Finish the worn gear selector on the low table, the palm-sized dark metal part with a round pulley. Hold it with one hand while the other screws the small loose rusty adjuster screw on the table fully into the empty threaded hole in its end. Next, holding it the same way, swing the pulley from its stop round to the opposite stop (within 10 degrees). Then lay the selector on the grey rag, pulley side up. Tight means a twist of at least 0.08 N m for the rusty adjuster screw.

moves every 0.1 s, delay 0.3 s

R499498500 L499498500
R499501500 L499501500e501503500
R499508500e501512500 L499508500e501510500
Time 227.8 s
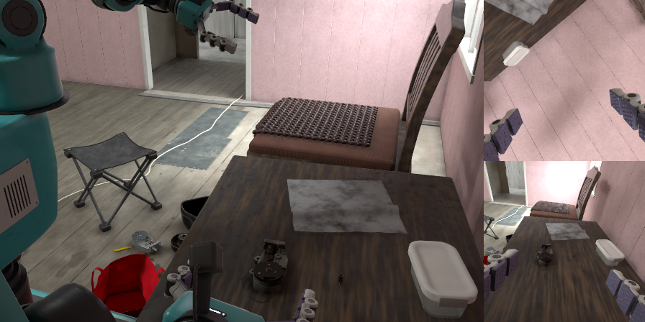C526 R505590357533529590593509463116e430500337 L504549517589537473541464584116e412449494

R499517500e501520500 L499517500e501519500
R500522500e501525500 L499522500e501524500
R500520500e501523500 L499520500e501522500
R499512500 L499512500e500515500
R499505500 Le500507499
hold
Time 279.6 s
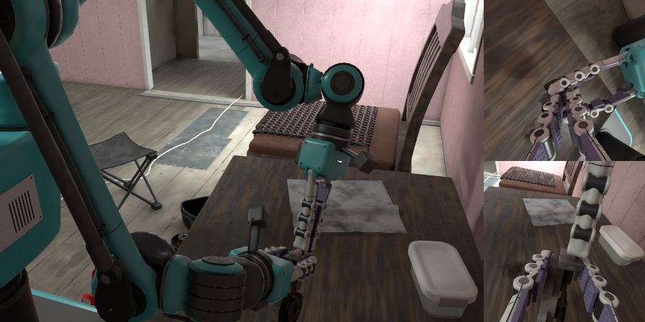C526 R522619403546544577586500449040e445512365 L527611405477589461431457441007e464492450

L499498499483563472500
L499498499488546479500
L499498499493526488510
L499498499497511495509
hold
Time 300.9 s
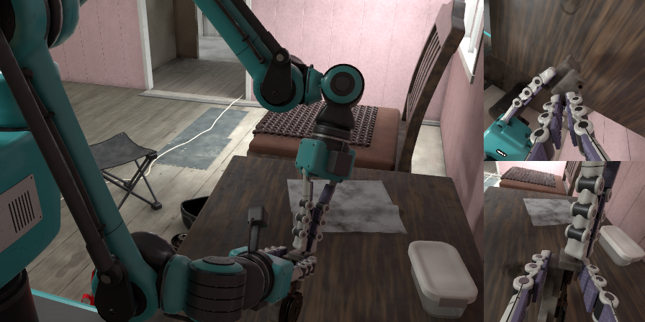C526 R522620403546544577586500449040e445513365 L527611405477589460589535528007e464492450

L500498500483566471500
L500498500483567470500
L500498500483567470500
L500498500483567470500
L500498500483567470500
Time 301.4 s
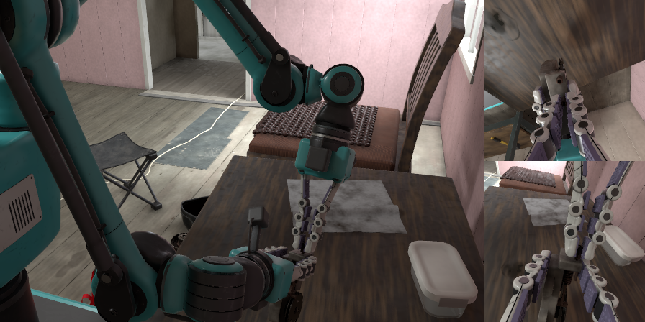C526 R522619403546544577586499449040e445512365 L527611405477589461582496443007e464492450

L500499499483567470500
L500498499483566470500
L500498499483566470500
L500498499483566470500
L500498499482567470500
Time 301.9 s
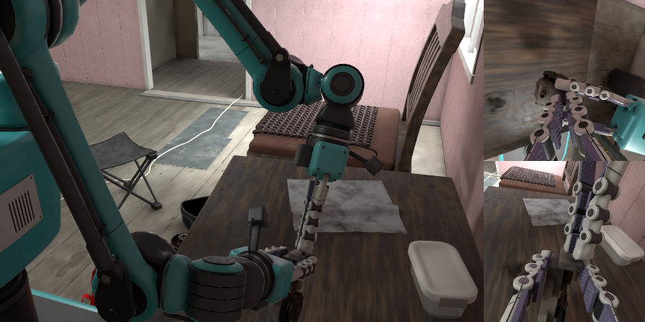C526 R522620403546544577586500449040e445512365 L527611405477589461485457411007e464492450

L500498499482567471500
L500498499483567471500
L499498499483566470500
L499498499482566470500
L499498499483563472500
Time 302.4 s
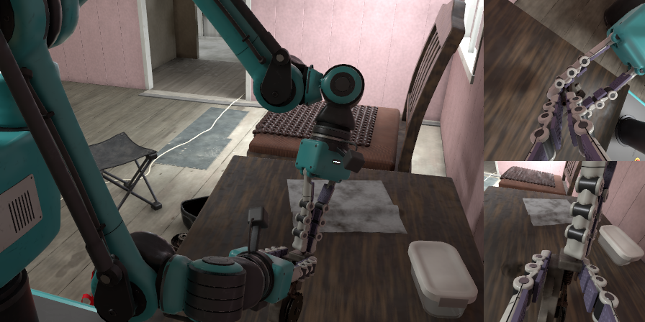C526 R522619403546544577586499449040e445512365 L527611405477589461413463467007e464492450

L499498499488546480500
L499498499493526488510
L499498499497511495509
hold
hold
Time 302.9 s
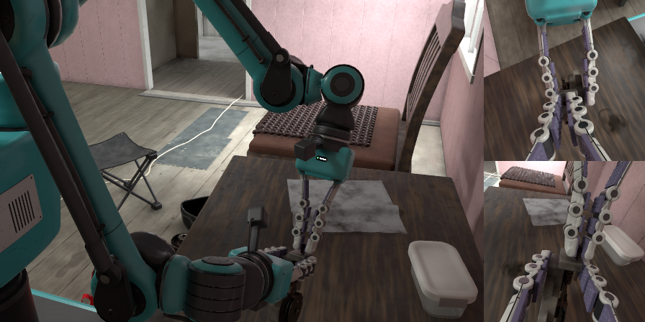C526 R522619403546544577586499449040e445512365 L527611405477589461412498548007e464492450

hold
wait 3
L500498501505479509500
L500497501510458518500
L499497501514442525500
L499498500516436528500
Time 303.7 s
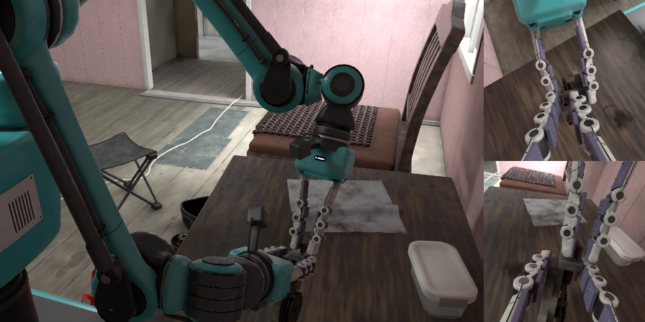C526 R522620403546543577586499449040e445513365 L527611405477589461415502553016e464492450

L499498500517435529500
L499498500517434530500
L499498500517434530500
L499498500517433530500
L499498500517433530500
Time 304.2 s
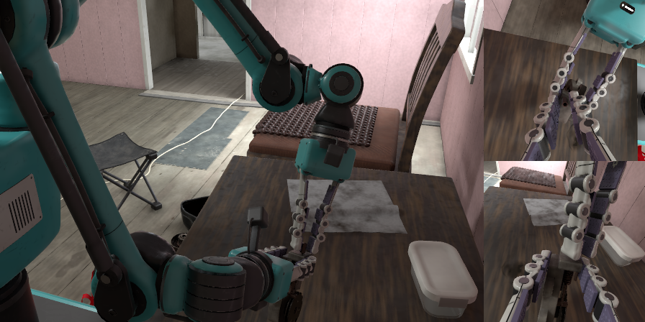C526 R522619403546543577586499449040e445513365 L527611405478589460407469482016e464492450

L499499500517433529500
L499499500517434529500
L499498500517434529500
L499498500517433530500
L500498500517433530500
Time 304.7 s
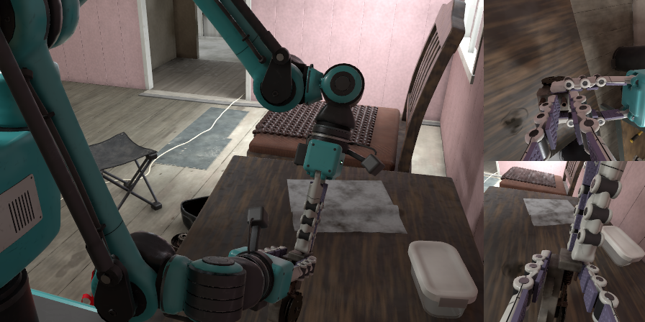C526 R522620403546543577586499449040e445513365 L527611405477589460488457410016e464492450

L500498500516433529500
L499498500517434529500
L499498500517434529500
L499498500517433530500
L499498500517433530500
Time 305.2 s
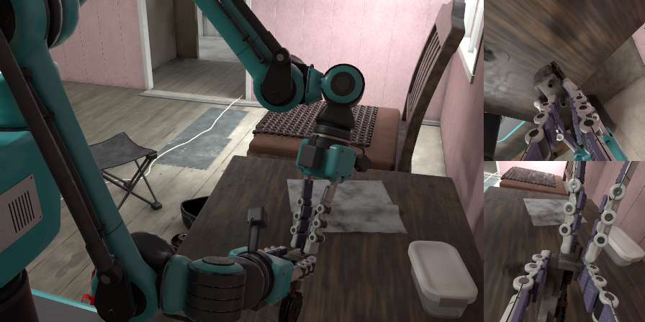C526 R522620403546543577586499449040e445513365 L527611405477589460571487431016e464492450

L499498500516436528500
L499498500511454520500
L499499500506474511500
hold
L499499500501497501484
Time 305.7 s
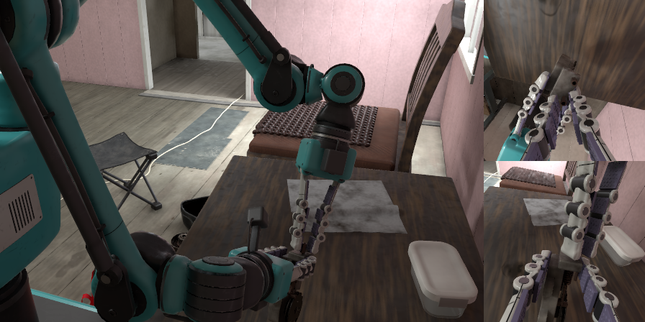C526 R522620403546543577586499449040e445513365 L527611405477589460591534525016e464492450

hold
hold
hold
L500498500499504498500
L500498500495521491500
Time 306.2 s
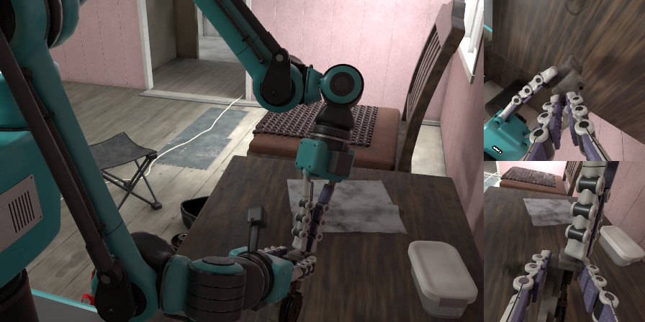C526 R522620403546544577586499449040e445513365 L527611405477589460583539539007e464492450

L500498500490541482500
L499498500486556475500
L499498500484563472500
L499498500483565471500
L500498500483566471500
